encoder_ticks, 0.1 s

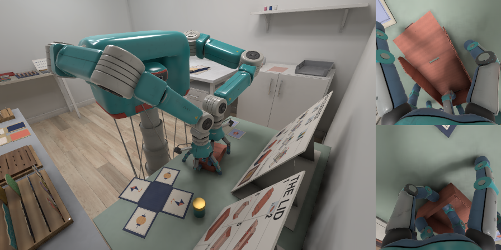R joints 96 12 -116 84 100 -47 -24, 395 -5 7, 0 0 -100, -35 94 0, 2, tips 0 -7 109, 79 0 120, 0 8 110, -78 0 120. L joints 72 33 -89 103 73 -74 -59, 374 91 24, -1 2 -100, 83 56 0, 111, tips 0 63 123, 96 0 109, 0 -62 124, -101 0 104. Torso joints 460. Base. Camera 760 -350 508, -67 53 -52, 65 76 -5
3140,2179,725,3003,3183,1514,1770,2,0,-7,109,79,0,120,0,8,110,-78,0,120,2869,2419,1036,3218,2875,1208,1379,111,0,63,123,96,0,109,0,-62,124,-101,0,104,460,0,0,2048

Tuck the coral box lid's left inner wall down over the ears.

3137,2178,726,2999,3185,1513,1766,0,0,0,104,76,0,122,0,-8,96,-76,0,121,2866,2413,1030,3206,2878,1202,1381,111,0,63,123,96,0,108,0,-62,124,-95,0,109,459,0,0,2048
